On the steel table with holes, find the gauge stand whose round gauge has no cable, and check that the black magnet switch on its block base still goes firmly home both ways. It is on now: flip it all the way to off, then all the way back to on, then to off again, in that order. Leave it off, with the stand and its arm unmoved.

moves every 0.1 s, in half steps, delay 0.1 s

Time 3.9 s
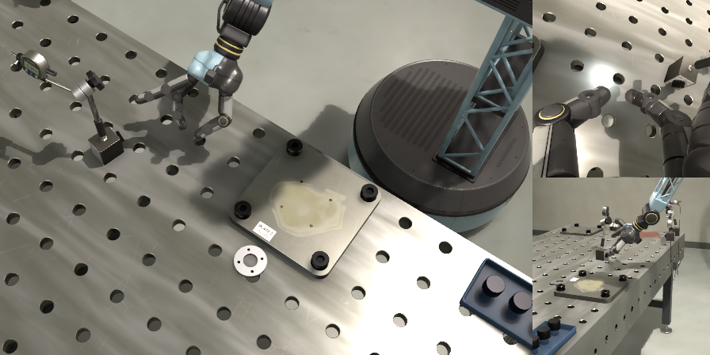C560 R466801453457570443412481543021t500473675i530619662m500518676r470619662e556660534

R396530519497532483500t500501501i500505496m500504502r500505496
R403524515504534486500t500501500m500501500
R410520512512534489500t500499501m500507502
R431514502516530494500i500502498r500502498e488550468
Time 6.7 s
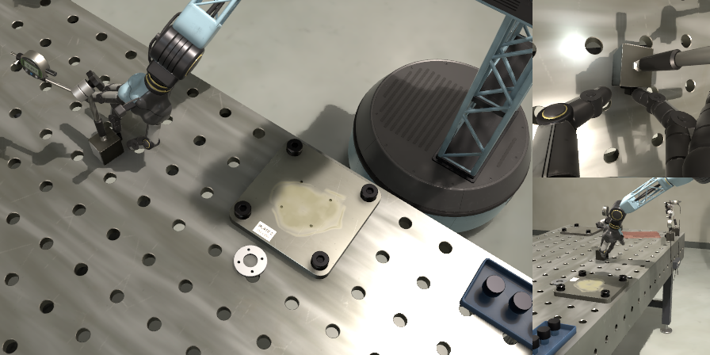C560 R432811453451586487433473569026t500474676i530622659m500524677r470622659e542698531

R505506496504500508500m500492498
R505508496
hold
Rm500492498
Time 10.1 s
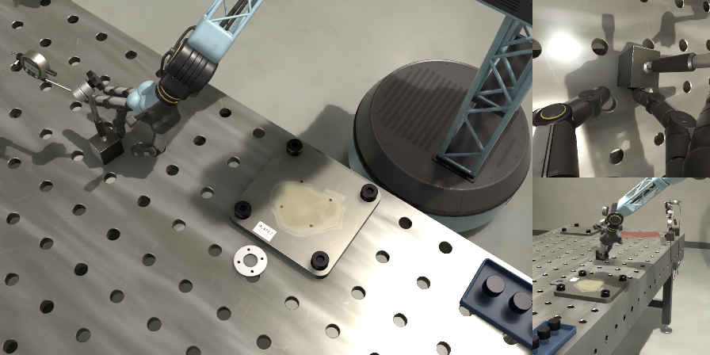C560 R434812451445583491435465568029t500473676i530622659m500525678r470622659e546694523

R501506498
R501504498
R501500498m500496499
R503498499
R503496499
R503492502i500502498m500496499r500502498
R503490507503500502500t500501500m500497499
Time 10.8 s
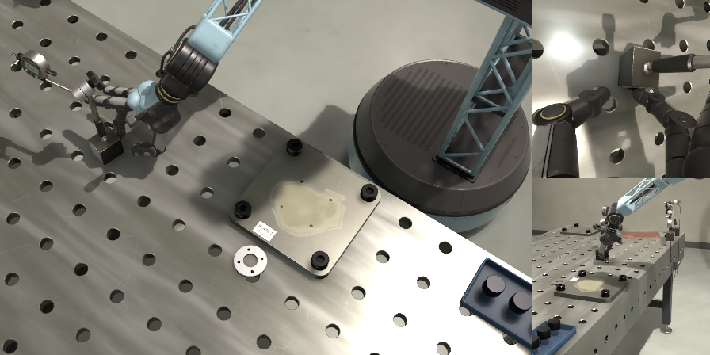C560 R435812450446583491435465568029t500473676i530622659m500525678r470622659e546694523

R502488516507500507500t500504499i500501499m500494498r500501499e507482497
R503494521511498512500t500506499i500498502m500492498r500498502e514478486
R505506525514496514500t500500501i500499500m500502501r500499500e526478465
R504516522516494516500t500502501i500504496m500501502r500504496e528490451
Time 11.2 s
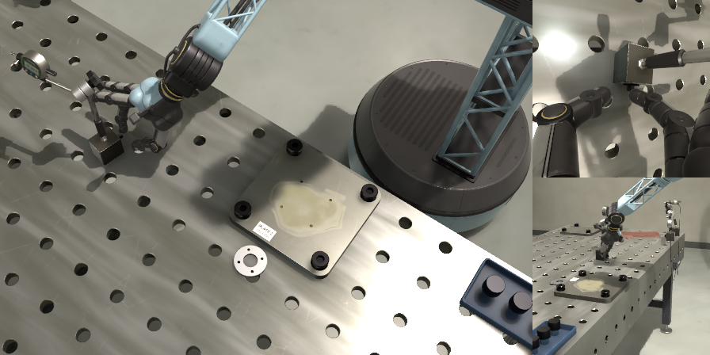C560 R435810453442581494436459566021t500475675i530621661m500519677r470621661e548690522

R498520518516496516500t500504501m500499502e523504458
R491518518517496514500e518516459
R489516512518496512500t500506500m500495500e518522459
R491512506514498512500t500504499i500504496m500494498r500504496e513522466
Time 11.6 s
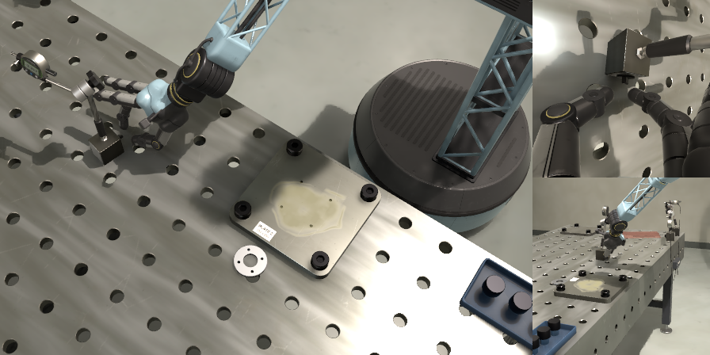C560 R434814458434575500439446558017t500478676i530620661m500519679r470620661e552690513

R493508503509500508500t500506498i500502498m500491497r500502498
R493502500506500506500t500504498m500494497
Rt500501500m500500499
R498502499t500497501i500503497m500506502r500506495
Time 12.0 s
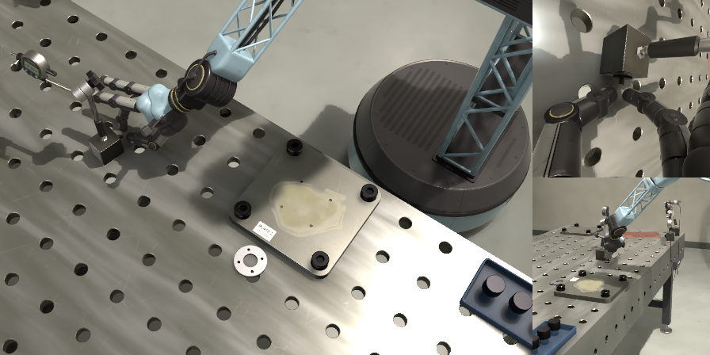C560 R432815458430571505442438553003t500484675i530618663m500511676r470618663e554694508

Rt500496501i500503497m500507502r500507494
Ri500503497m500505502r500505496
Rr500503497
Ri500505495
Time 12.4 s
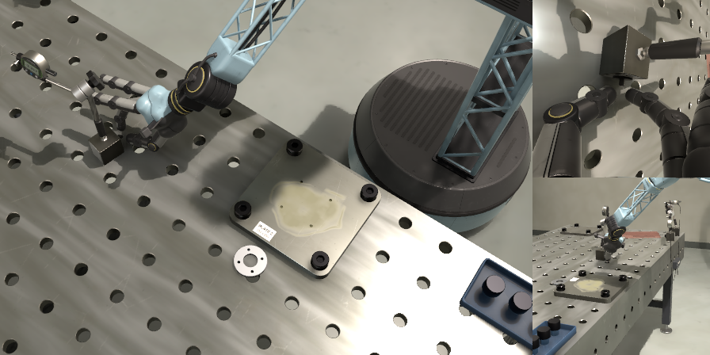C560 R432816458429570505442438552012t500481676i530616664m500516678r470623658e554694508

R498498496i500506495
R494500491500502500500
R492500490
R494500491i500505496
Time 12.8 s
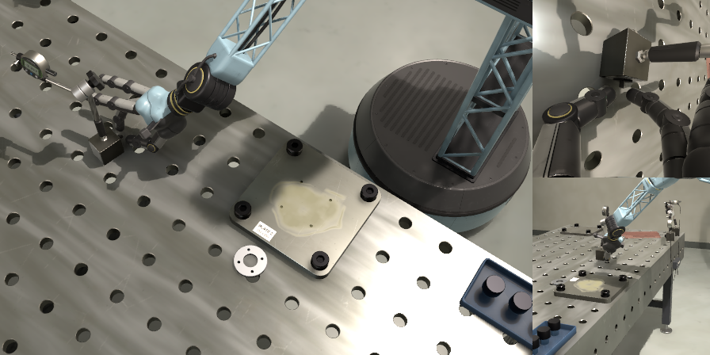C560 R431816457429570506442438552013t500480676i530617664m500517678r470624657e554696508

R494498494i500505496
R498500496i500505496
R499502497i500504496
Ri500503497
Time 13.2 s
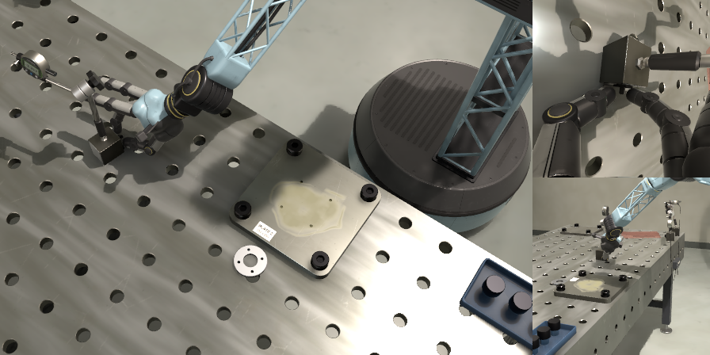C560 R430816456429570506442438553014t500480676i530622660m500517678r470625657e553698508

Rt500502500
Rt500505500
R500500500
Rt500505500
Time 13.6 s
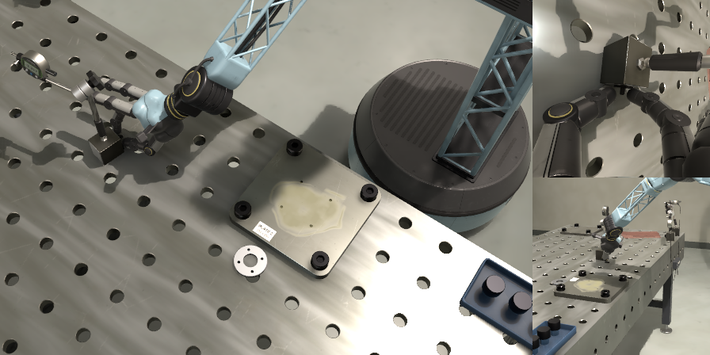C560 R430816456429570506442438553013t500482676i530624657m500518678r470625657e553698507

Rt500505500
Rt500505500
Rt500505500
Rt500502499m500495498
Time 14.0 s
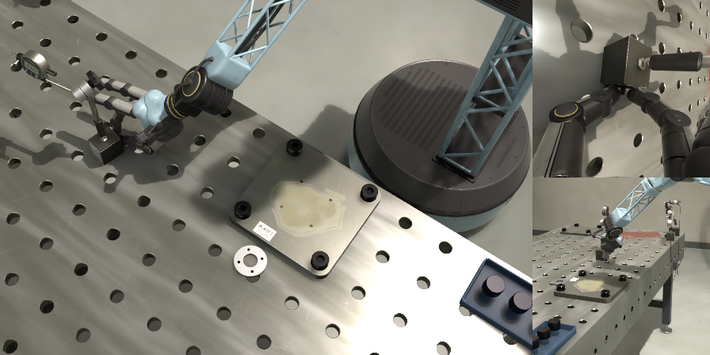C560 R430816456429570506442438553007t500488676i530624657m500519678r470625657e553698507

Rt500506497i500495505m500487495r500494505
Rt500510495i500493506m500480492r500493506
R500500500t500508496i500493506m500483494r500493506
Ri500492506m500484494r500492506
Rt500509496i500492506m500482493r500492506
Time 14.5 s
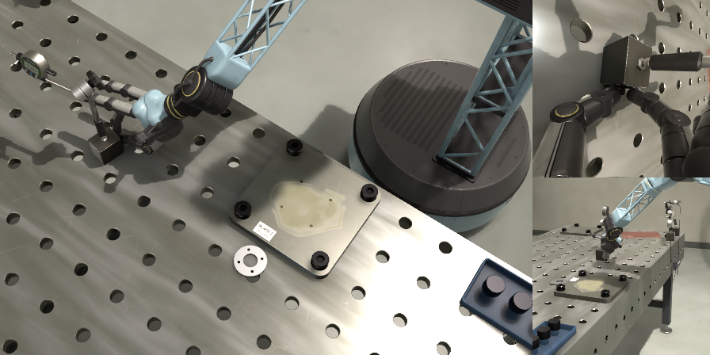C560 R430816456429570506443437553006t500488675i530619662m500518678r470619662e553698507

R501502498498500499500t500510495i500492506m500480491r500492506
R501504498i500492505r500492505
Ri500492505r500492505
R500504500499498497500i500493504m500480492r500492505
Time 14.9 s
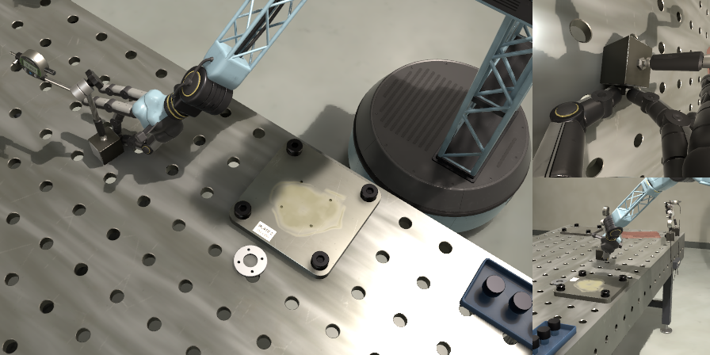C560 R430816456429570506443438554005t500489675i530610669m500518678r470609669e553698507

Ri500493504r500492504
R500504500498500496500
Ri500495502
R500504500r500496502
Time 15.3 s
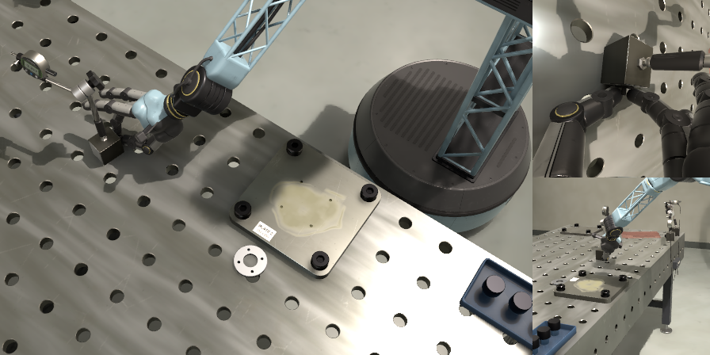C560 R430816456430571506442439554005t500490674i530601674m500518678r470599674e553698508

R500502500498498499500i500497501r500496502
R501500498i500496502
hold
hold
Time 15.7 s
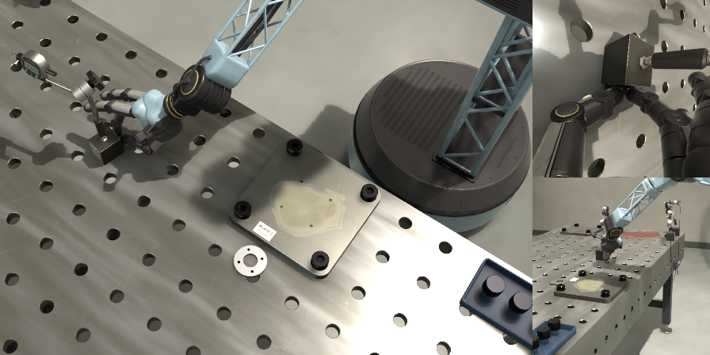C560 R430817456430572505442440555002t500491674i530596676m500517678r470595676e552698509

R500502500498498496500
R498504499494498494500
R497504501489498491500
R499502502487498487500
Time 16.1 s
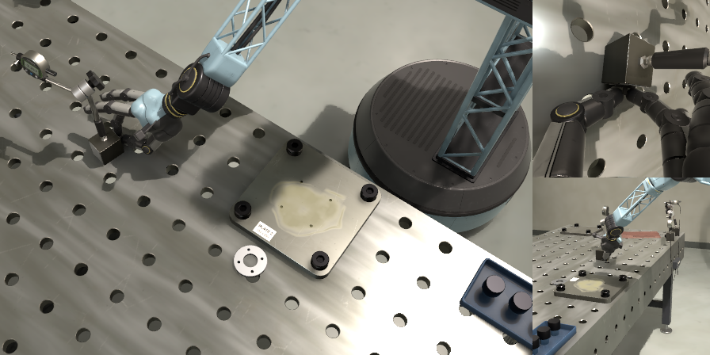C560 R430817456432573504441442556002t500492673i530594677m500517678r470595676e551698510

R499502502484498484500
R498502503480498484500
R498504503476498482500
R498504503476496482500
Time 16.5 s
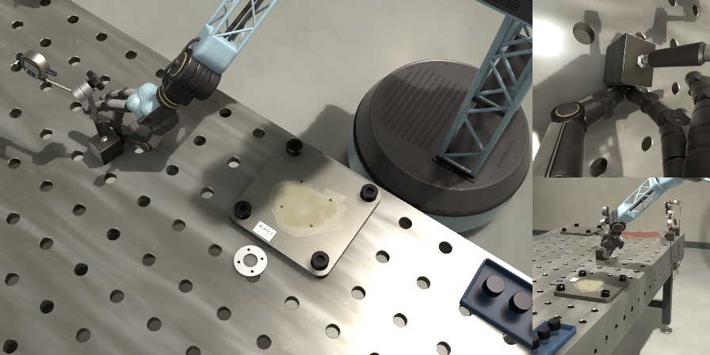C560 R430817456439579495436454561001t500492673i530594677m500517678r470595676e547697519

R498504503475496481500
R498506503473496482500
R498506503472496484500
R498506503474498485500
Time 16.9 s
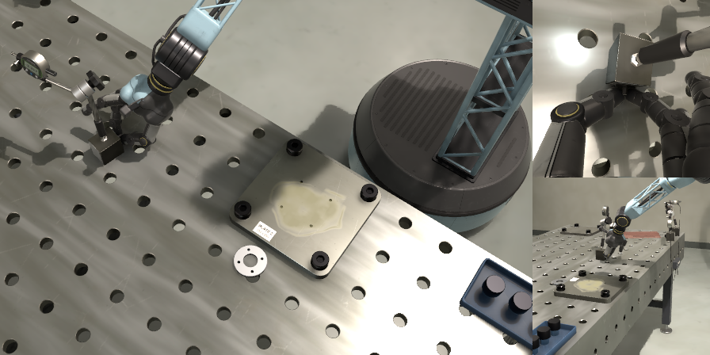C560 R430817456449584480430473566001t500492673i530594677m500516678r470595676e540698534

R498504503476498486500
R498504503479498488500
R499504502486498493500
hold
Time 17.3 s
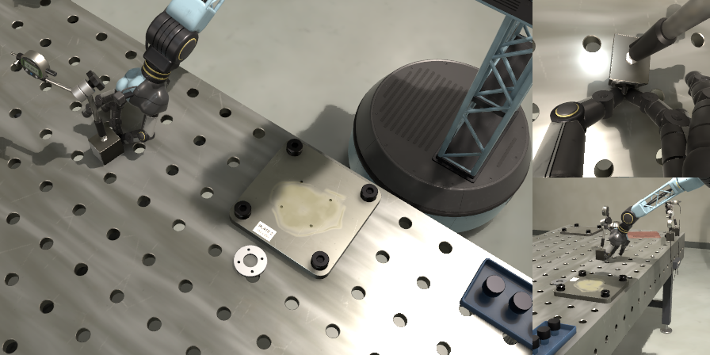C560 R430817457456583466428490569001t500491673i530594677m500516678r470595676e536703547

hold
R500496500506504499500t500506498m500487495
R497486501513510499500t500502499m500496498
R495476504524510504500t500500499m500501500
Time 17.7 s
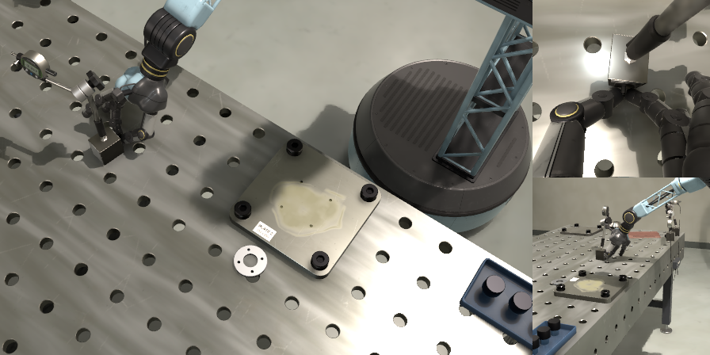C560 R430817457457584466429492570001t500491674i530594677m500515678r470595676e535704548

R489468509529506510500t500500499e525470437
R484464513529504514500t500501499m500502500e524472446
R481470518523502516500t500503498m500503500e520476456
R478472519516502516500t500504497m500504500
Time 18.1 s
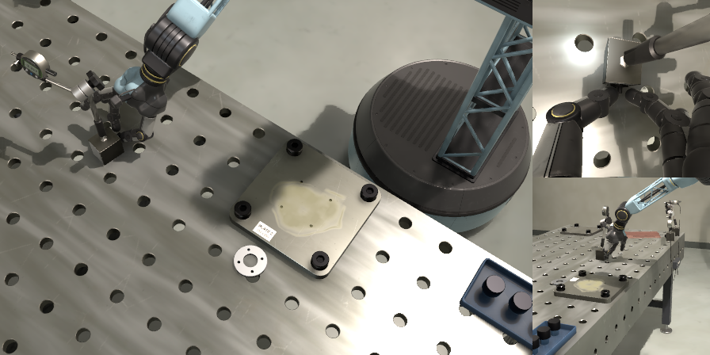C560 R429812458451586485433474570012t500481677i530594677m500516677r470595676e540697534

R477474520512502515500t500501497i500510495m500507501r500510495
R479480517507502512500t500498498i500517491m500506501r500517491
R481488514504500508500t500495499i500523486r500519489
R485498512t500496499i500519487m500501500r500516489
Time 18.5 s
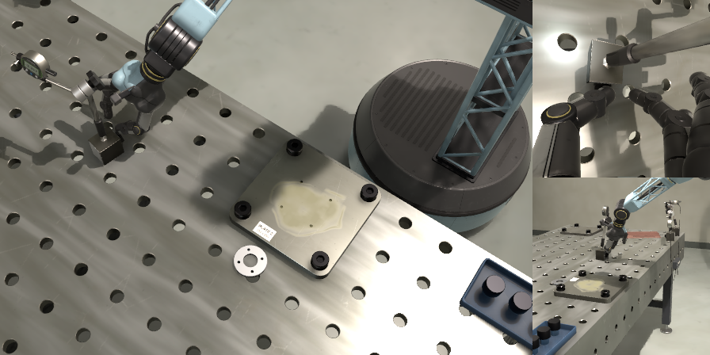C560 R425807461444582490436464568022t500477675i530606671m500523678r470607671e542694532

R488504507503502502500t500498499i500512491r500512491
R491510503i500508494r500510492
R493512503t500501500
R498506503499500502500t500501501i500502498r500503497
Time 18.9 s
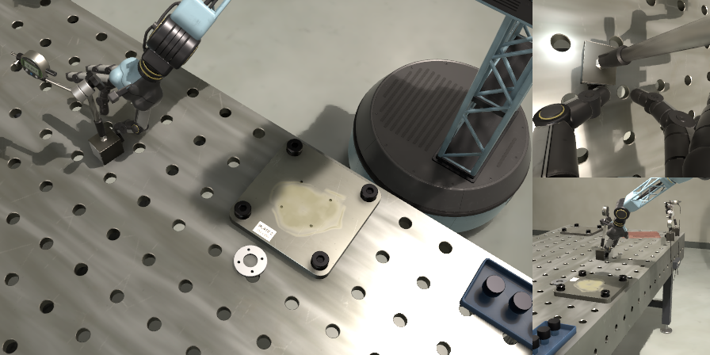C560 R424807462444582491436463567026t500473674i530622659m500523678r470621660e542695531

R504500501497500498500t500501502i500502498
R516508494493502493500t500501502r500501499
R525520488487502487500t500501501i500503497r500504496
R524536485481500482500
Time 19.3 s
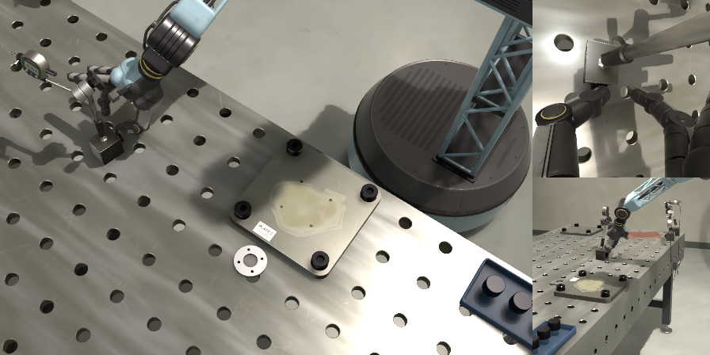C560 R426808461446583489435467568026t500474676i530622659m500523678r470621660e542694533

R516544487477500480500r500504496
R509534487481500482500i500504496r500504496
R504516483485498487500i500504496
hold
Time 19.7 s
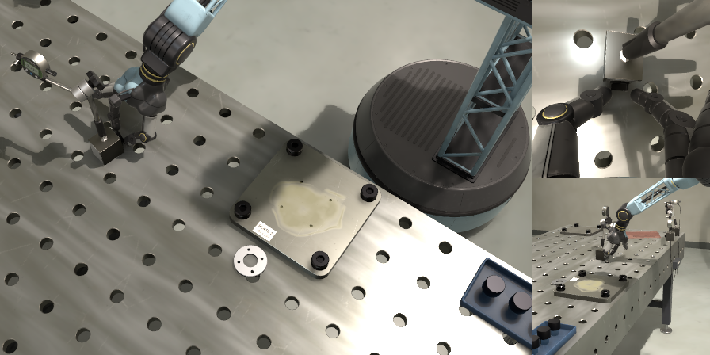C560 R430816457458588477432486572025t500475676i530622659m500523678r470622660e537704541

hold
R500500500
hold
hold
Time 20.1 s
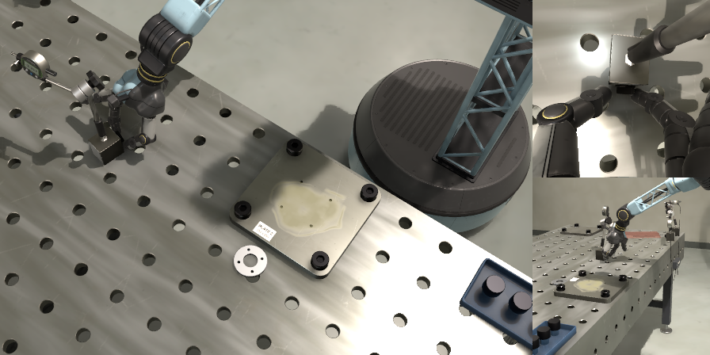C560 R430816456459588474431489572025t500475676i530622659m500523678r470622660e537704542

R503498495501500498500
R507496490502500497500
R509494487504500498500
R509492487506500499500
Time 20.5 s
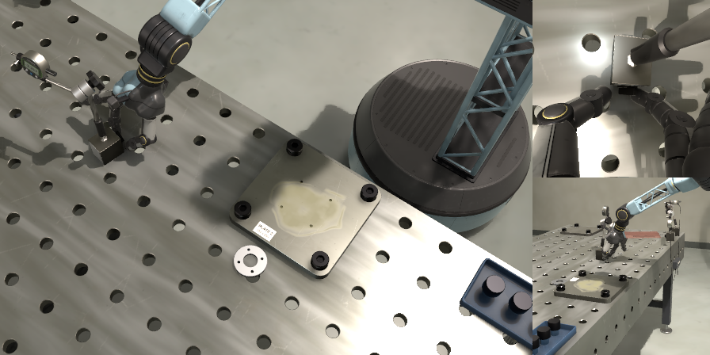C560 R430816455460588475431489572026t500475676i530622659m500524678r470622660e537705541

R509488487508500503500
R508486488508500506500m500494499
R507482490509500508500m500492498
R507480490509500511500m500489497e513474477
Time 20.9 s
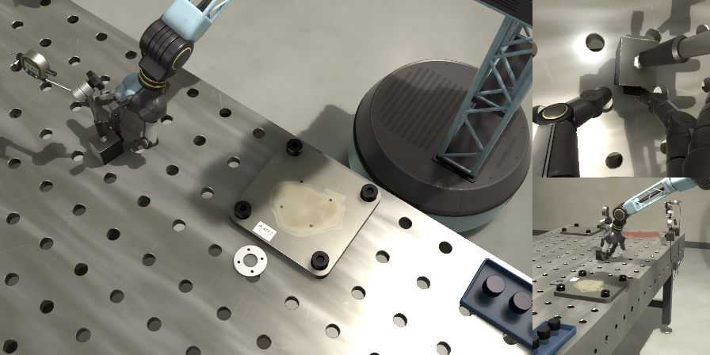C560 R431816454460589480432485572032t500475676i530622659m500530680r470622660e538704537

R507476490511498512500m500488496e514472476
R504476493511498512500m500487496e517470471
R506484492509500511500m500486495
R506492492509500511500m500487496
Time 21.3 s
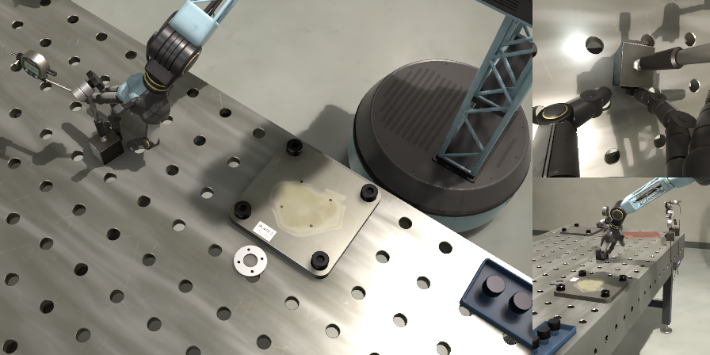C560 R432812453453587486433476570029t500475676i530622659m500527679r470622660e541699532

R505502496508500510500
R505508496
R505508496501498503500
hold
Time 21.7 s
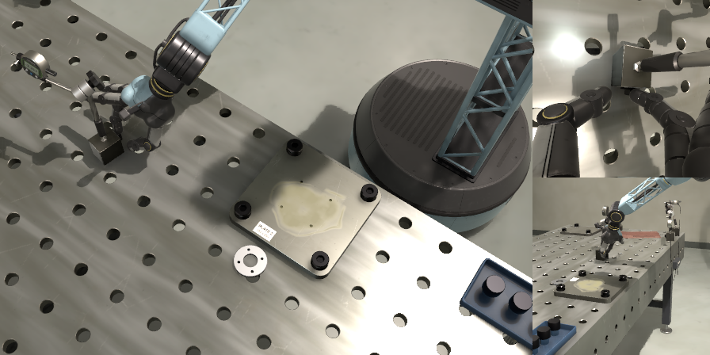C560 R432811453448585490435468569024t500475676i530622659m500522677r470622660e544696527

hold
R508510491502500501500
R513512487
R516514484502500501500m500492498
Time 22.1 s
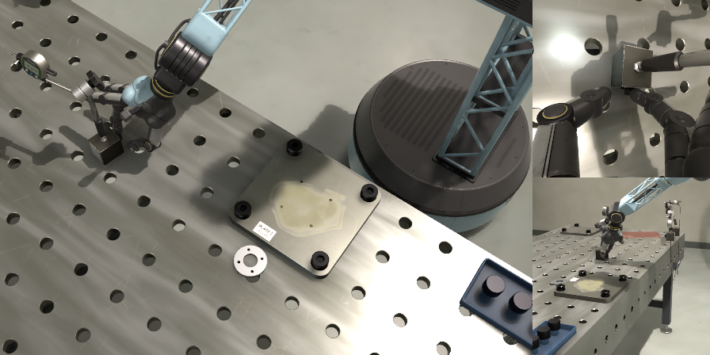C560 R432812453446584490435466568025t500475676i530622659m500523677r470622660e544695526

R512514489
R510514492m500489498
R506514494
Rm500489498
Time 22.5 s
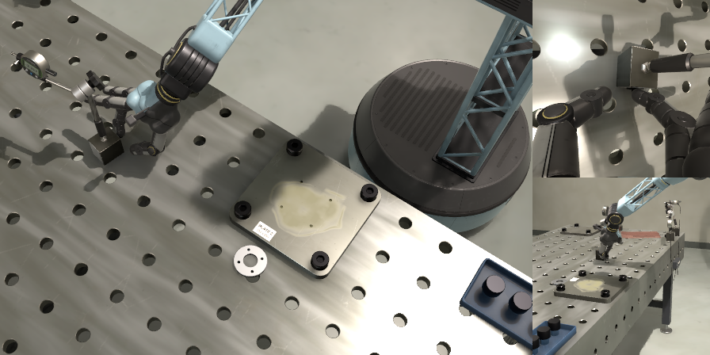C560 R434812451445583491436465568026t500475676i530622659m500525678r470622660e546694523

hold
Rt500498500m500491498
R500512500
R498512503t500498500
R498512503m500492498
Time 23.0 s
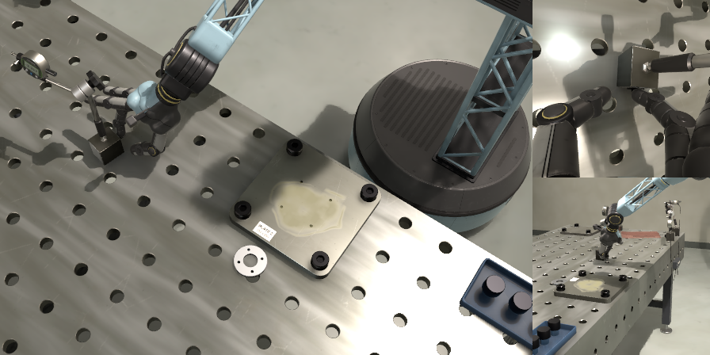C560 R434812451445583491436464568027t500473676i530622659m500524678r470622660e546695523

R501510503m500494498
R503510499m500495499
Rm500496499
Rm500497500
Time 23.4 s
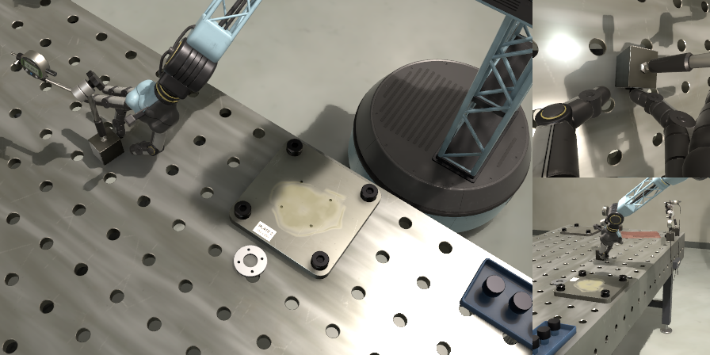C560 R434812451445583491436465568026t500473676i530622659m500522677r470622660e545695523

R504508498
Rm500498500
R504508498m500498500
R504508498m500498500
Rm500498500
Rm500498500
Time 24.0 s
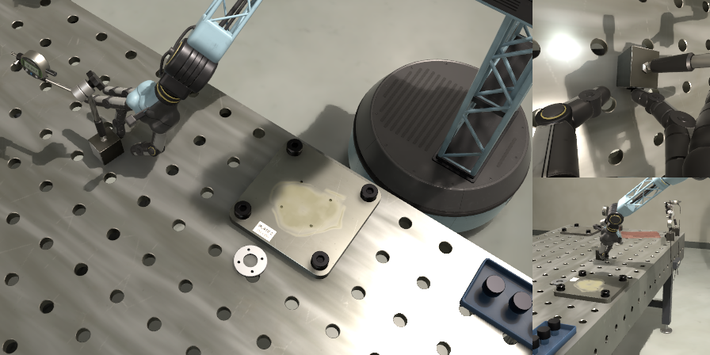C560 R434812451445583491436465568028t500473676i530622659m500524678r470622660e546694523

R503508499m500498500
hold
Rm500498500
Rm500498500
hold
R503506499m500499500
R503504499
R503502499
R503498499
R503496499
